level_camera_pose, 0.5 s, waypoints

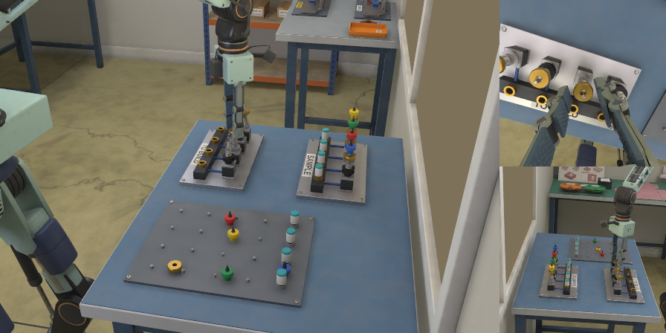R -34 573 1152, 0 100 1, 37 0 -93, 35. Base. Camera 673, 0 51 86, 100 0 0
R492643538500600501537500407035 B500500500

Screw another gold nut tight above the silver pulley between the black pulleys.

R491643538500600501537501407019 B499500500
